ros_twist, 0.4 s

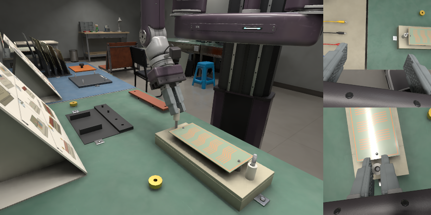R 324 -42 104, 15 53 -84, 96 -27 0, 16. L 301 378 352, 53 -23 -82, -40 -92 -1, 94. Base. Camera 749 232 324, -73 -56 -39, -62 79 2

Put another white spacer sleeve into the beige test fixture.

right_twist: {linear: {x: -0.002, y: 0.001, z: -0.009}, angular: {x: 0.00, y: 0.00, z: 0.00}}
right_gripper: {position: 0.009}
left_twist: {linear: {x: 0.000, y: 0.000, z: 0.000}, angular: {x: 0.00, y: 0.00, z: 0.00}}
left_gripper: {position: 0.094}
cmd_vel: {linear: {x: 0.000, y: 0.000}, angular: {z: 0.000}}
